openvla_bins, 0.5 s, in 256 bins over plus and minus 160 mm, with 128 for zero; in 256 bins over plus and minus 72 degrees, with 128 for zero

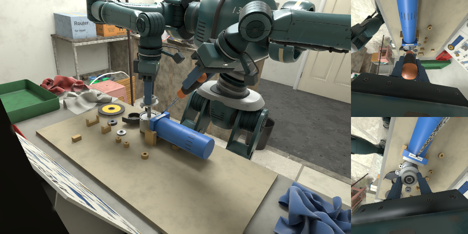R -81 -61 730, -7 88 47, -5 47 -88, 39. L 44 -87 611, -54 48 70, -75 11 -65, 29. Base. Camera 438, 7 -88 -47

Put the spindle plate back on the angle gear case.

127 134 131 128 128 128 0 128 128 128 128 128 128 0 128 128 128
